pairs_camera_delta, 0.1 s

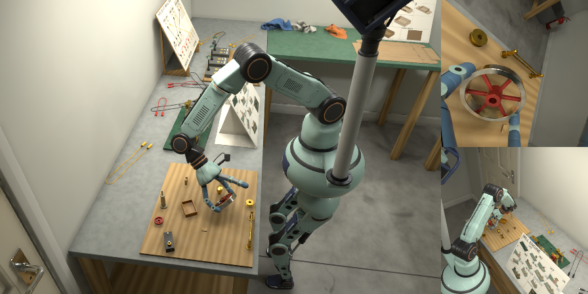R 26 181 1182, 61 79 7, -18 22 -96, 137, tips 0 -67 146, 98 56 127, -43 24 149. Base. Camera 1853, 3 -76 -65

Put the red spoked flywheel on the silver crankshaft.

position x=-1 y=-4 z=-6 rotation rx=-4.7 ry=+5.5 rz=-6.0 grip=-15 thumb thumb_x=+0 thumb_y=+14 thumb_z=+1 index index_x=+0 index_y=+0 index_z=+0 middle middle_x=+13 middle_y=-17 middle_z=-3 | base forward=+0 left=+0 turn_left=+0.0
